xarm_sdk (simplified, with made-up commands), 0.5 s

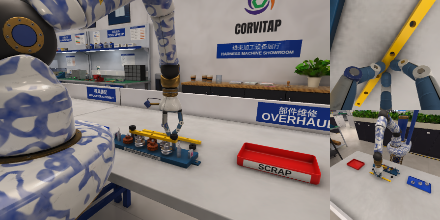R 566 12 847, 0 0 -100, 100 -1 0, 12, tips 0 -8 147, 14 10 147, -13 10 147. Base. Camera -94 -361 1111, 84 50 -22, 52 -86 0
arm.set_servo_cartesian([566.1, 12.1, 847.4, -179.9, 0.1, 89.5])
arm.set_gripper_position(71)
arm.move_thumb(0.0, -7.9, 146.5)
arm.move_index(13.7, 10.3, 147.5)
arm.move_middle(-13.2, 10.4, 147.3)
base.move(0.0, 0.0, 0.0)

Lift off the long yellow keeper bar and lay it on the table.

arm.set_servo_cartesian([565.3, 12.2, 843.7, -180.1, 0.1, 90.3])
arm.set_gripper_position(0)
arm.move_thumb(0.0, -3.9, 144.0)
arm.move_index(13.2, 9.8, 147.0)
arm.move_middle(-12.7, 9.9, 146.8)
base.move(0.1, 0.0, 0.0)
